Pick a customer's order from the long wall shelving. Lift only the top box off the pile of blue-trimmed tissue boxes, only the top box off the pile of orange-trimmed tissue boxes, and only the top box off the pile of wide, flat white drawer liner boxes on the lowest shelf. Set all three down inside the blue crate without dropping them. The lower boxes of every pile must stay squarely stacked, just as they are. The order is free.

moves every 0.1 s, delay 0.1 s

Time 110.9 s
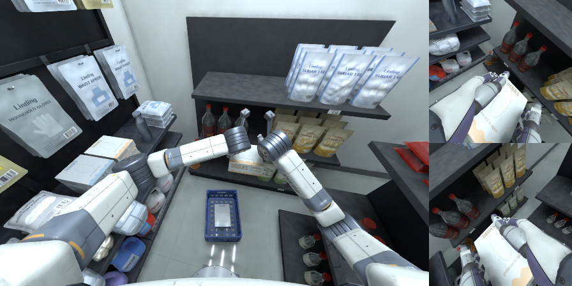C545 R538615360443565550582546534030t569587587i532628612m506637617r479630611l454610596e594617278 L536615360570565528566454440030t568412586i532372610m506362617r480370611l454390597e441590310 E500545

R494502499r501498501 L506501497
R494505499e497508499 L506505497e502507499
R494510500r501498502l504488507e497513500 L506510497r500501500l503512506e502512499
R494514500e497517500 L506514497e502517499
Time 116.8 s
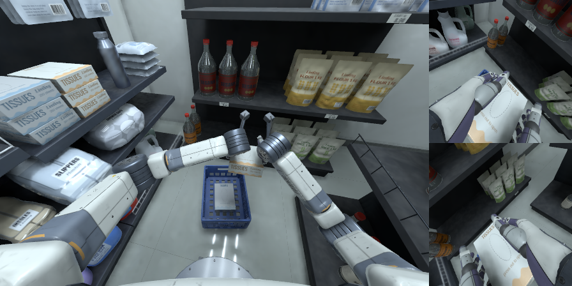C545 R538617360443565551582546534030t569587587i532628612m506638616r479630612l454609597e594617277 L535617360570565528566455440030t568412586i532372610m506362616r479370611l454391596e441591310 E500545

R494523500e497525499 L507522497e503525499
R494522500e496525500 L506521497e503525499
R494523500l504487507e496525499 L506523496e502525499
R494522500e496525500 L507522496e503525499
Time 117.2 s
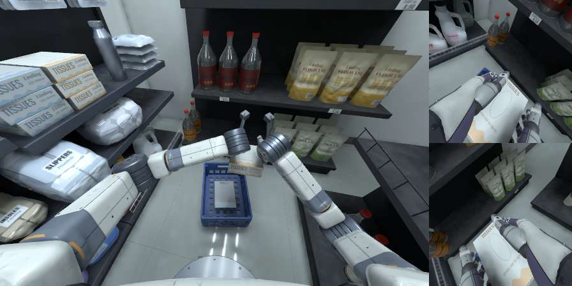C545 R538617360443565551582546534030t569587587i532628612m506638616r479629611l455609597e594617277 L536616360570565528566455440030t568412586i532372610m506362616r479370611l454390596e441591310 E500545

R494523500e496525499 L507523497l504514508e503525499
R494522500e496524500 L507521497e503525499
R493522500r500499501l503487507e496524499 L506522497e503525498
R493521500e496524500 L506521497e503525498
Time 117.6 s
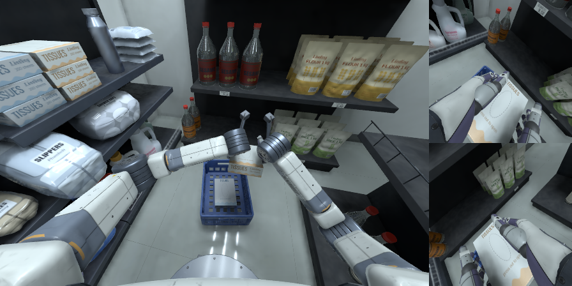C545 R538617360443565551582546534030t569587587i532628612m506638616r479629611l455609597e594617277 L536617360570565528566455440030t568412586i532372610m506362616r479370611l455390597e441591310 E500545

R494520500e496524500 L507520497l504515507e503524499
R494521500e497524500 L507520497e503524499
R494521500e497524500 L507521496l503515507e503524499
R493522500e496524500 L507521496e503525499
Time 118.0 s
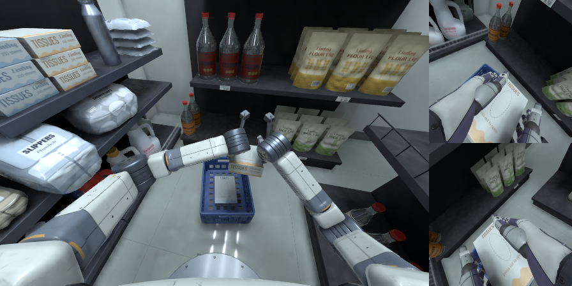C545 R538616360443565551582546534030t569587587i532628612m506638616r479629611l455609597e594617277 L535616360570565528566455440030t568412586i532372610m506362616r479371611l455391597e441591310 E500545

R493522500e496525499 L507522497e503525499
R493523500r500499501e496525499 L507522497e503525499
R494522500e496525500 L507522497l503514508e503525499
R494522500e496525500 L507522496e503526499
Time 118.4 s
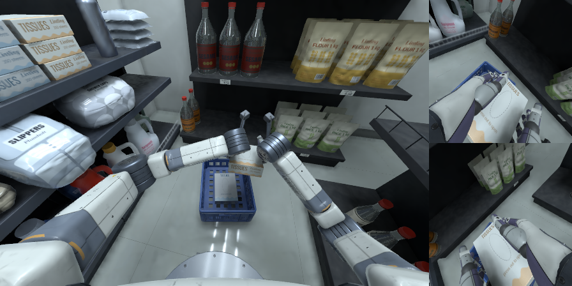C545 R538616360443565551582546534030t569587587i532628612m506638616r479629611l455609596e594617277 L535616360570565528566455440030t568412586i532372610m506362616r479371611l454391596e441591310 E500545

R494523500e496525499 L507523497l503513508e503526499
R493522500l503487507e496525500 L506521497e503525499
R493518500e496524502 L506518497l504514508e503523500
R494513500e496520503 L506513497l504514508e503519500
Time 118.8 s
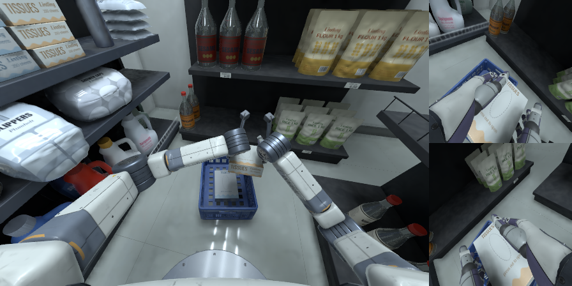C545 R538616360443565551582546534030t569587587i532628612m506638616r479629611l455609597e594617277 L536616360570565528566455440030t568412586i532372610m506362616r479370611l454391597e441591310 E500545

R494509500e496515502 L507509497e503514500
R494505500r500499501 L507504497
hold
hold
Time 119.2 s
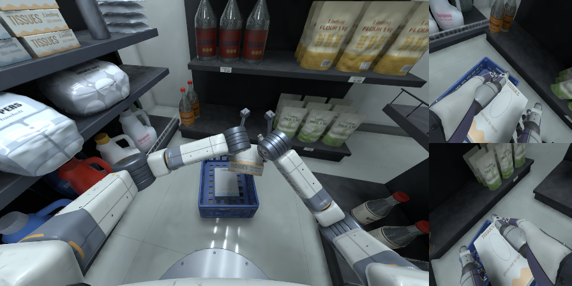C545 R538614360443565551582546534030t569587587i532628612m506638616r479630611l455609596e594617278 L535615360570565528566454440030t568412586i532372610m506362616r479370611l454391597e441590310 E500545

Rl502487508
hold
hold
Ll504514507
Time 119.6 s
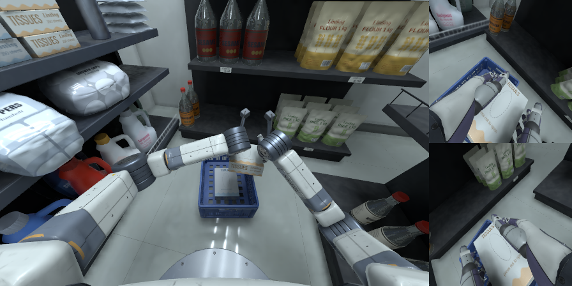C545 R538615360443565551582546534030t569587587i532628612m506638616r479630611l454610597e594617278 L536615360570565528566454440030t568412586i532372610m506362616r479370611l454391597e441590310 E500545

R493502500 L506501497
R489507500502499502500l504486507 L503506497501499497500
R484513501504498502500 L500512497503498496500
R480520502506497502500 L495519498505496496500
R477525503508496503500r501498501 L491525499507495496500
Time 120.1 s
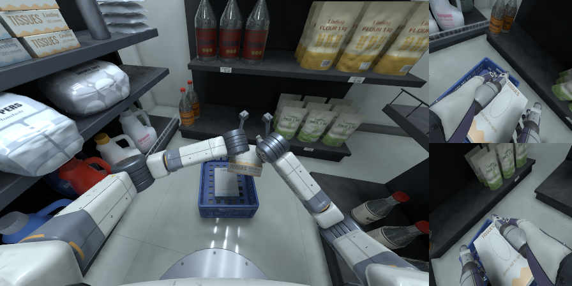C545 R537617360443565551582544536030t569587587i532628612m506638616r479630611l454609596e594618276 L534617361570565530567456440030t568412586i532372610m506362616r479370611l455391596e440592309 E500545

R475529503508495502500 L489528499508495495500
R474530503508495502500e494511485 L488529499508495495500l503514508e486518487
R475529503509495503500e494510486 L489528500507495495500e489521484
R475529502509495503500e493510485 L489529500507495496500e493528478
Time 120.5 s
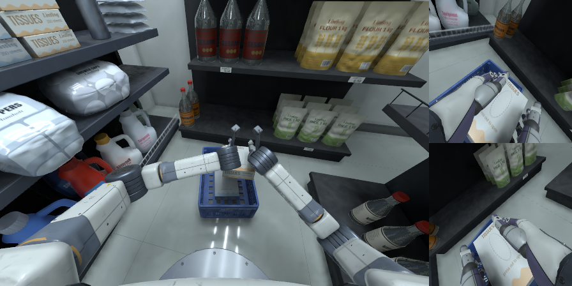C545 R530627362441560553580539545030t569587587i532628612m506638616r479629611l454609596e592621271 L527627362569560541570461440030t568412586i532372610m506362616r479370611l455391596e434598304 E500545

R475529502508495503500e491510486 L490529500508495496500e495532474
R475529502508495503500e490510488 L490529500508495496500e497533470
R477529503508496503500l503486508e489510488 L492529500507496496500l504515508e501534468
R479530502506496504500e489509489 L494529500506497496500e502528471
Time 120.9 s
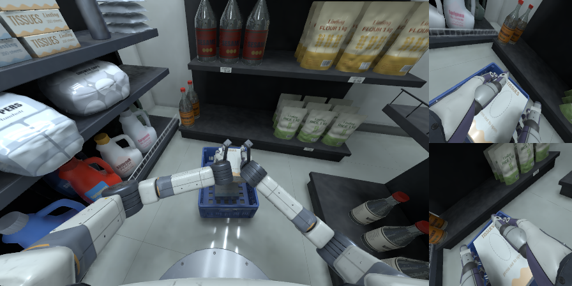C545 R523639363437555555577533555030t569587587i532628612m506638616r479629611l454609596e591624266 L520639363566554552574467441030t568412586i532372610m506362616r479370611l454391596e431609296 E500545

R483530501504497504500e489508490 L498529500504498496500e504520478
R487531499e490507490 L502530499503498496500e508518480
R490530499e490507491 L505530498e511518480
R491530499501500504500l504487507e490507492 L507530498
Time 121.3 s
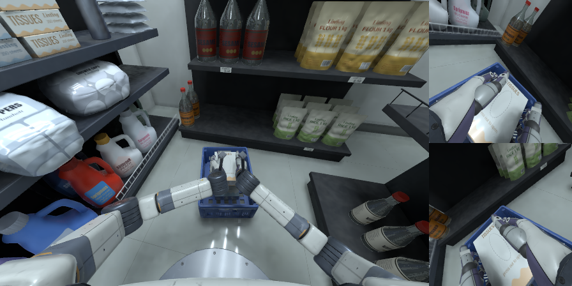C545 R519651364435552556575530559030t569587587i532628612m506638616r479629611l454609597e588627262 L516651364564551557576470442030t568412586i532372610m506362616r479370611l454391596e431617286 E500545

R492531499e490507492 L507530498e512513485
R492531498e489506493 L508529498e515514482
R492531498r500499501e488506494 L508530498
R492530498e488506495 L508529498l503514508
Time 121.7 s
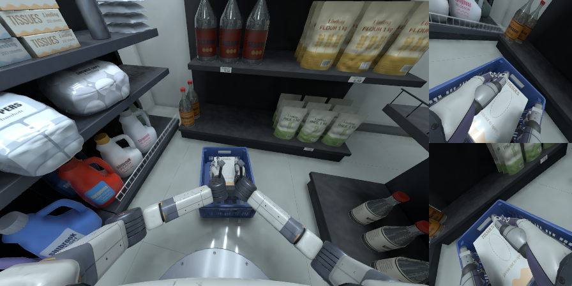C545 R519663364435551557575529559030t569587587i532628612m506638616r480629612l455609597e585629260 L516664364564551558576471442030t568412586i532372610m506362616r479370611l455391597e435623280 E500545

R492526499 L508525498e515509488
R492521499 L508520498e516510485
R491515499l503488507 L508515498
R491513499 L509512498l504513508
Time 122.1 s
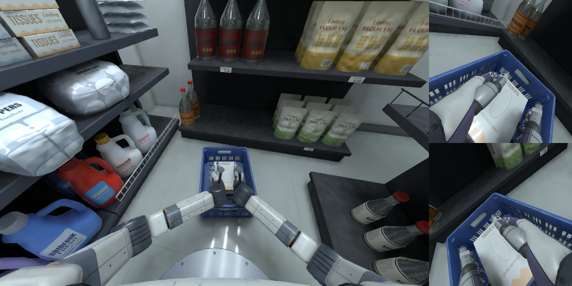C545 R519674364435551556575530559030t569587587i532628612m506638616r479629612l455609597e582630259 L516674364564551558576471442030t568412586i532372610m506362616r479371611l454391597e439626275 E500545

R491510499l502488507 L508509498
R492508499 L508506498
L508502499l504513507
L509499499
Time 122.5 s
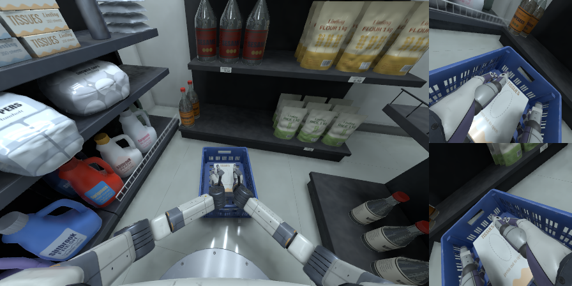C545 R519679364435551556575530559030t569587587i532628612m506638616r479629612l454609597e580631258 L516679364564551558576471442030t568412586i532372610m506362616r479371611l454391597e441627274 E500545

hold
Rr500499500
hold
R495498499l504487507 L506497499l503512506
R499498499r499500500 L502497499
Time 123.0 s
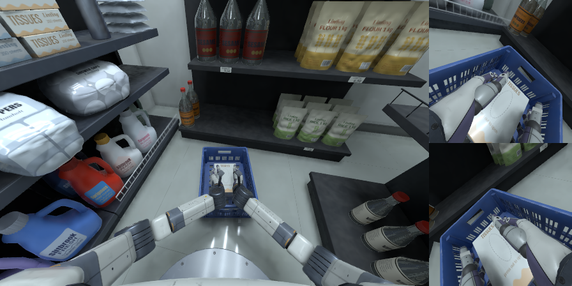C545 R519679364435551557575530559030t569587587i532628612m506638616r479629611l454609597e580631258 L516680364564551558576471442030t568412586i532372610m506362616r479371611l455392597e442627274 E500545

R504497499 L497496499
R507496500499500503500r500501500l503489506 L493494500499501497500
R507488502495500502500l502492504 L492487502495500498500l502507504
R505478505489500502500l501496502e519487520 L495478505489499498500l501504502
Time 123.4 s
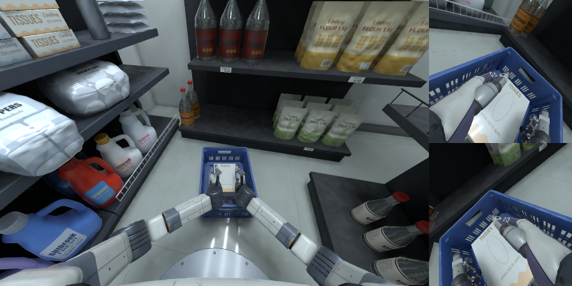C545 R522678364434551556574531559031t569587587i532628612m506638616r479630611l457601601e582630257 L513678364565551557575469442030t568412586i532372610m506362616r479371612l456399601e439627273 E500545

R503472505486501502500l501500500e518485525 L497472507485500499500l501500500
R503474504485503501500l500502499 L497474508485503499500l500498499
R504482499489506501500l499504498 L494481511489507500500l499496498
R505490494493511500500l498507496 L491490514493510500500l498493496e484484519
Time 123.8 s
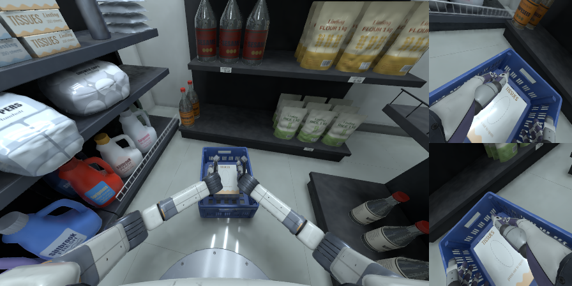C545 R523669365435559548575543550031t569587587i532628612m506638616r479630611l457601602e588626265 L512669366567559546574457448030t568412586i532372610m506362616r479371612l457399601e435623279 E500545

R505497489496514500500l498507496 L491496516496513500500l498493496
R504499487498516500500l498506497 L492499518498514501500
R505500485498517501500l499503498 L493500520498515501500
R504501483498517501500e487509488 L493501523498515501500
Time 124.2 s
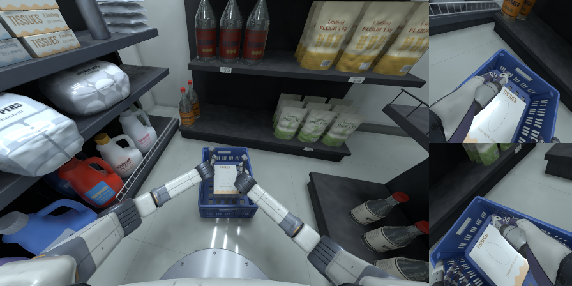C545 R526667361445562556583545532031t569587587i532628612m506638616r479630611l455609597e585628264 L509667372573562530564455438030t568412586i532372610m506362616r479371612l455392597e429617286 E500545

R503501480498517501500e488508487 L493500527498514500500
R503500478499517500500e483510482 L495500530498514500500
R500500475499517501500e474512476 L498499532498515501500
R498501474498517501500e471512475 L501500534499515501500
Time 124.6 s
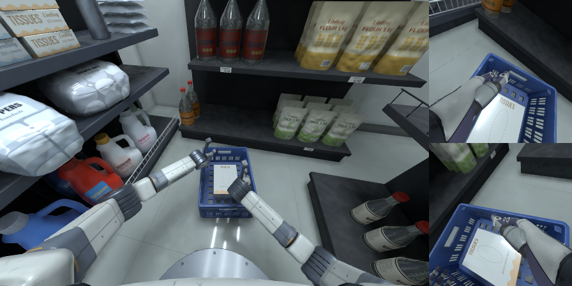C545 R528667354459562566588546511031t569587587i532628612m506638616r479630611l455609597e579631258 L506668382577562513550453427030t568412586i532372610m506362616r479371612l455391597e429609294 E500545

R499501479499513501500 L500499528499510501500
R503501489499506500500 L498500516499503501500
R507500500500500500500 L494500503500496501500
R510500508500496500500 L490501494500491500500
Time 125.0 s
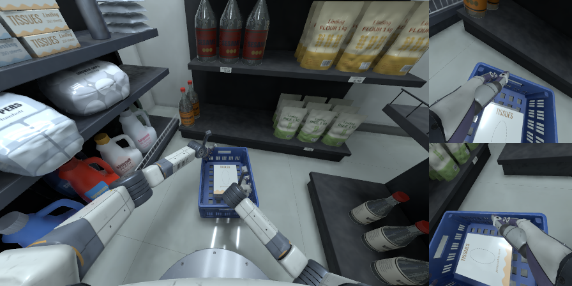C545 R528668347468563571588547497031t569587587i532628612m506638616r479630611l455609597e571635250 L506667391577563504542452423030t568412586i532372610m506362616r479371612l455391597e437602302 E500545

R511500512500494500500 L488501490500488500500
R512500513500493500500 L488502489500487500500l499499499
R511500513500493500500i501502497 L487502488500487501500l498498498e483508490
R513500515500493499500i501503497 L486503487499487501500l496498498
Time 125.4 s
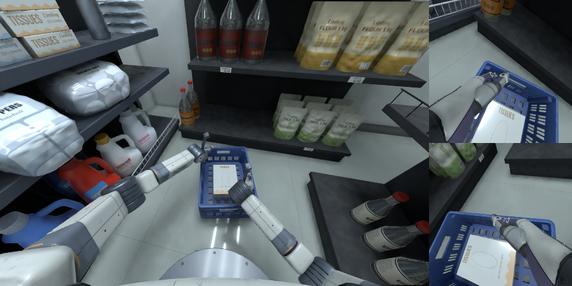C545 R532668351462563568588548504028t569587587i531626614m505635618r479630611l455609597e576634252 L503667388576563516554453430030t568412586i532372610m506362616r479371612l457393598e432605299 E500545

R512500516500493499500i502506494 L487503487499488500500l495497497
R512501517500493499500i502507492m502505497 L488503486499487500500
R510501516500493499500i502509491m502506496 L489503487499488500500l495497496
R510501514500494499500i502510489m502506496 L490503488499489500500l495497496
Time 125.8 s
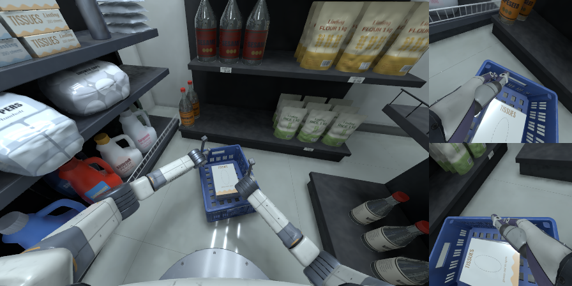C545 R535667357456563564587548513027t569587587i531624614m504635619r479630611l455609597e580632255 L499667384572563528565453440030t568412586i532372610m506362616r479371612l456392598e427609295 E500545

R508500510i502510490m503506496 L491503492500493500500l495496496
R507500506500499499500i502509491m503506495e507496505 L493504495500496501500
Rm503506495 Ll495495495
R505501500i502508494m503507495
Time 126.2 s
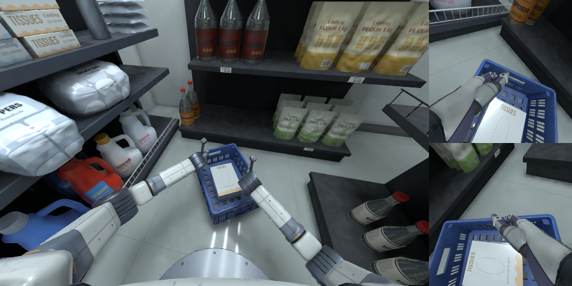C545 R536667360452563562586549517028t569587587i532625609m505635618r479630611l455609597e582631258 L498667381570563534569453445030t568412586i532372610m506362616r479371612l455392597e426611292 E500545

Rm503507495
Ri501508496m502507495
Ri500507497m502507494
Ri500507498
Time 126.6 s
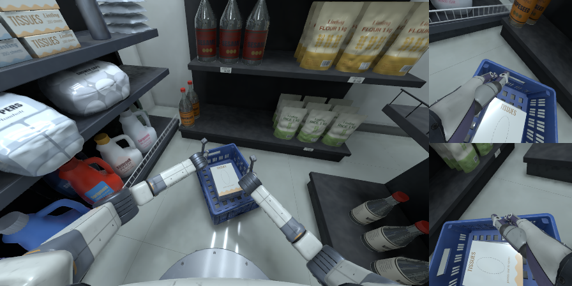C545 R536667360452563562586548517029t569587587i533626609m506637617r479630611l455609597e583630258 L498667381570563534570453446030t568412586i532372610m506362616r479371612l453392597e426611292 E500545

Ll498495496
Ri499507496m501506495
Ri499509494m501506495
hold
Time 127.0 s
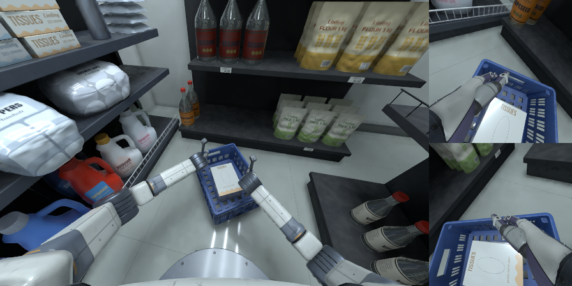C545 R536667360453563562586548517030t569587587i533627611m507638616r479630611l455609597e583630258 L498667381570563534570452446030t568412586i532372610m506362616r479371612l454390596e426611292 E500545

Ri499509494 Ll499497497
Ri499509493m500505496
hold
Ri499509493m500504497
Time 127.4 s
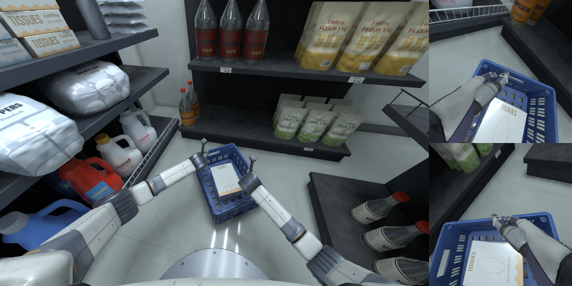C545 R536667360453563562586548517031t569587587i532628611m506639615r479630611l455609597e583630258 L498667381570563534570452446030t568412586i532372610m506362616r479371612l455391596e426611292 E500545

Ri499509493
Rm500503498
hold
Rm500502499 Ll498497497
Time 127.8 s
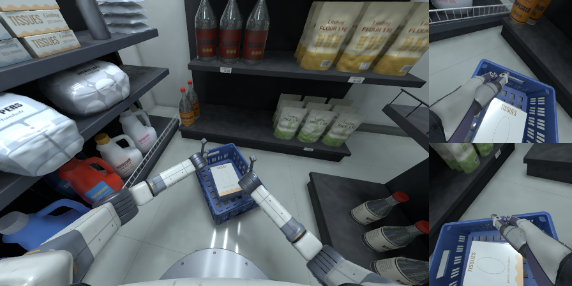C545 R536667360453563562586548517032t569587587i532628611m506640615r479630611l455609597e583630258 L498667381570563534570453446030t568412586i532372610m506362616r479371612l455390596e426611292 E500545

hold
Rm501501500 Ll498498497
hold
Ll498498498
Rm501500499
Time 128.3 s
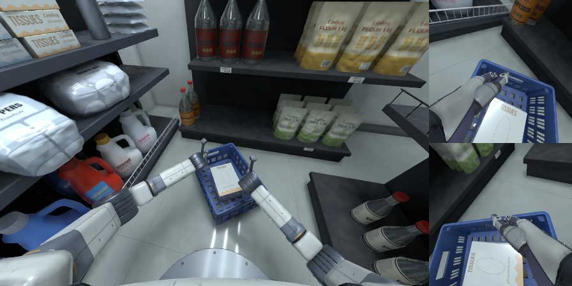C545 R536667360453563562586548517031t569587587i532628611m506639616r479630611l455609597e583630258 L498667381570563534570453446030t568412586i532372610m506362616r479371612l455391596e426611292 E500545

hold
Ri500509493m500500499 Ll498498498
Rm499499501
R501502497499504500500i500509492 L498501503500504500500
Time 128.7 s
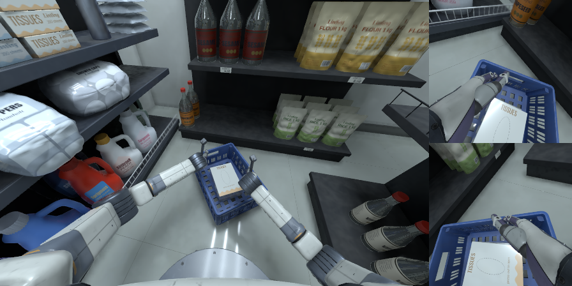C545 R536667360453563562586547517031t569587587i532628611m506639615r479630611l455609597e583630258 L498667381569563534570453446030t568412586i532372610m506362616r479371612l454390596e426611292 E500545

R500501494499509500500 L500500507500509500500
R498496492499511500500m500499501 L502494509500511500500l499499499
R496487492500511500500 L504485508500511500500l500501501
R496473495500507500500i500499501 L503472505500508500500l501502502
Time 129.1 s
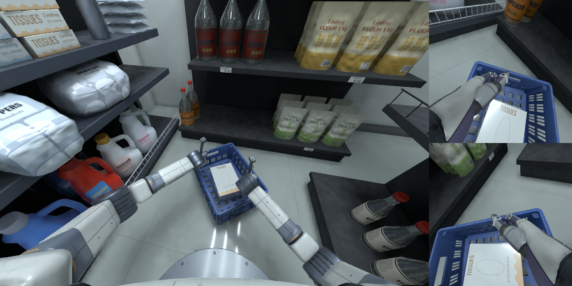C545 R536667358459564565588547509034t569587587i532635605m506638616r479630611l455609597e580631257 L498667383572563528565453440030t568412586i532372610m506362616r479371612l453389594e425609293 E500545

R498462498i500493506e498499508 L501463501l502502502e487485509
R500460500500497500500i500492507e507496511 L496460495500499500500e483487505
R500466500500492500500e512494509 L492466488499496500500e481492500
R501474501499488501500e516493507 L487474482499493500500e480497493
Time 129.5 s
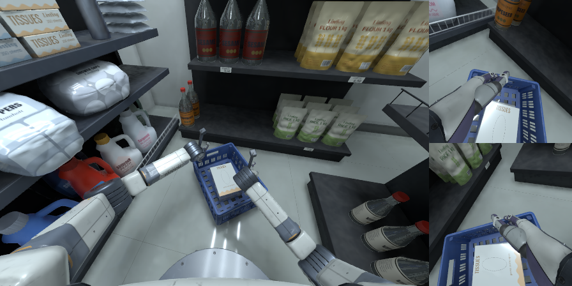C545 R535653357462563567588547505032t569587587i532631608m506638617r479630611l455609597e578631259 L498653383574563523561453436030t568412586i532372610m506362616r479371612l454391596e421604297 E500545

R501478502499485501500 L485478478498492500500
R501481502498483501500 L484481475498492500500
R500481502498482500500 L485481474498492500500
R499481503499482500500 L486482473499491500500
